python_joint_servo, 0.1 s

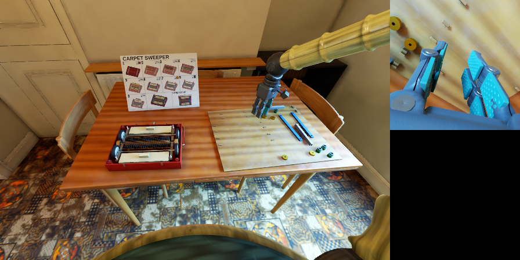R joints 145 41 12 104 -51 -53 -1, 713 -422 878, 1 3 -100, -39 92 2, 35. Torso joints 521. Base. Head -8 44. Camera 131 -13 1373, 71 -10 -70, -15 -99 0
arm.servo_j([2.525, 0.715, 0.216, 1.815, -0.899, -0.928, -0.014])
arm.gripper.move(0.035)
torso.move(0.521)
base.move(0.000, 0.000, 0.000)
head.move(-0.148, 0.776)

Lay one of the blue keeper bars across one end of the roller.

arm.servo_j([2.514, 0.745, 0.186, 1.732, -0.888, -0.957, -0.018])
